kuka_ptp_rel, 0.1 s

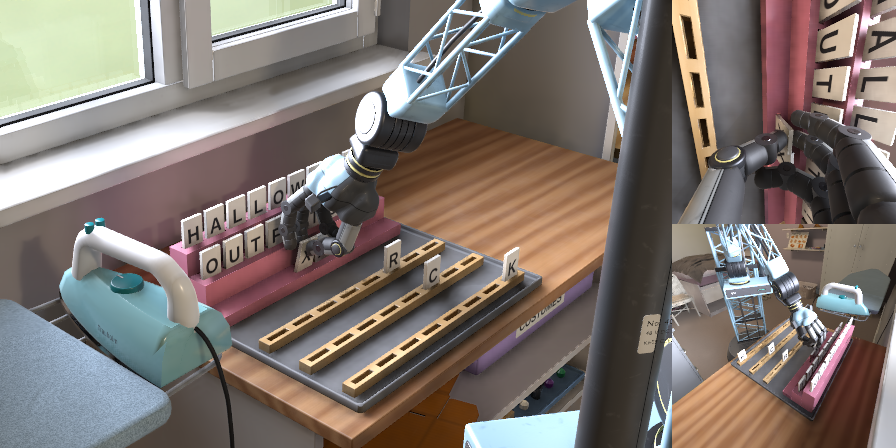R joints 0 40 22 103 6 13 -29, 799 280 81, 36 35 -86, 70 51 50, 1, tips 0 -7 174, 30 17 178, 0 17 180, -30 -21 141. Torso joints 426. Camera -621 545 823, 88 -19 -44, -20 -98 2

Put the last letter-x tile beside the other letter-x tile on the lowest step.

PTP_REL {A1 -2.32, A2 -0.22, A3 -2.31, A4 -0.32, A5 -0.50, A6 0.44, A7 1.31}
GRIP(0.0)
